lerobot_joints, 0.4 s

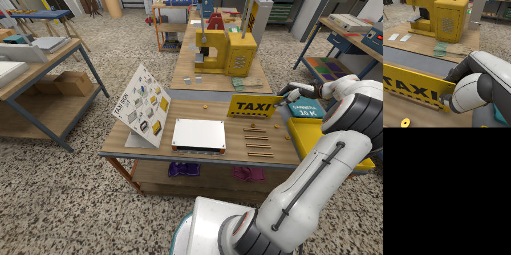R joints 31 41 72 31 72 -71, 739 -175 139, -6 50 -87, 99 12 0, 0, tips 22 55 176, 34 74 179, 9 75 177, -14 58 84, -30 58 76. Torso joints 507. Base. Head 11 51. Camera 17 170 709, 62 13 -78, 20 -98 0
{"j1.pos": 30.9, "j2.pos": 41.1, "j3.pos": 71.7, "j4.pos": 31.4, "j5.pos": 72.1, "j6.pos": -71.1, "grip.pos": 0, "thumb_x.pos": 21.6, "thumb_y.pos": 55.2, "thumb_z.pos": 176.4, "index_x.pos": 33.6, "index_y.pos": 74.4, "index_z.pos": 178.6, "middle_x.pos": 9.2, "middle_y.pos": 75.3, "middle_z.pos": 177.5, "ring_x.pos": -13.6, "ring_y.pos": 57.9, "ring_z.pos": 83.6, "little_x.pos": -30.3, "little_y.pos": 57.9, "little_z.pos": 75.7, "t1.pos": 507.3, "forward.pos": 0.0, "left.pos": 0.0, "turn_left.pos": 0.0, "pan.pos": 11.5, "tilt.pos": 50.8}

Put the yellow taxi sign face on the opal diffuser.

{"j1.pos": 28.6, "j2.pos": 35.3, "j3.pos": 74.2, "j4.pos": 29.9, "j5.pos": 72.7, "j6.pos": -67.0, "grip.pos": 0, "thumb_x.pos": 22.6, "thumb_y.pos": 67.0, "thumb_z.pos": 172.4, "index_x.pos": 32.0, "index_y.pos": 68.0, "index_z.pos": 176.4, "middle_x.pos": 8.4, "middle_y.pos": 71.6, "middle_z.pos": 175.3, "ring_x.pos": -14.8, "ring_y.pos": 59.1, "ring_z.pos": 79.6, "little_x.pos": -30.4, "little_y.pos": 59.2, "little_z.pos": 71.9, "t1.pos": 507.4, "forward.pos": 0.0, "left.pos": -0.2, "turn_left.pos": 0.0, "pan.pos": 11.4, "tilt.pos": 50.8}
